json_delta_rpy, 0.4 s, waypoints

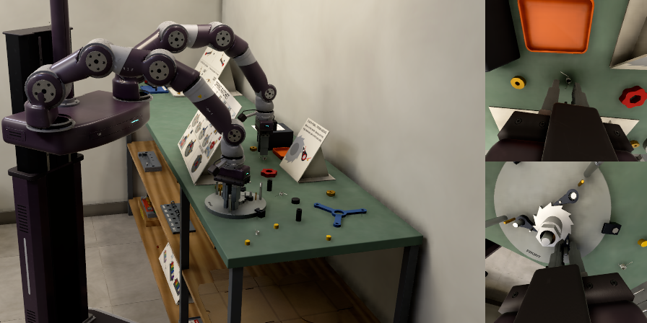R 496 69 29, 0 0 -100, 100 1 0, 15. L 377 557 36, 1 0 -100, 58 -81 0, 27. Base. Camera 1227 -1399 756, -40 85 -34, 90 44 4

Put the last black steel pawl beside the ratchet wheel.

{"right": {"position": {"x": -0.3, "y": -1.0, "z": 41.7}, "grip": 0.32}, "left": {"position": {"x": 2.5, "y": -3.9, "z": -22.1}, "rotation": {"roll": 0.1, "pitch": 0.2, "yaw": -0.5}}}
